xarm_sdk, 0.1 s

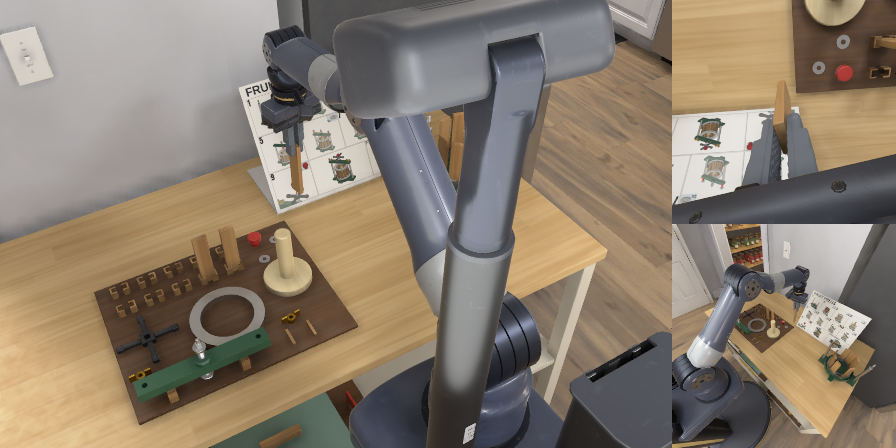R 675 2 237, 2 1 -100, -21 98 0, 9. Base. Camera -340 419 1041, 65 -32 -68, -48 -88 -4
arm.set_servo_cartesian([675.0, 1.6, 237.5, 179.9, 1.3, -168.1])
arm.set_gripper_position(69)
base.move(0.0, 0.0, 0.0)

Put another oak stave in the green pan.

arm.set_servo_cartesian([674.7, -57.6, 251.3, 180.3, 1.2, -182.7])
arm.set_gripper_position(0)
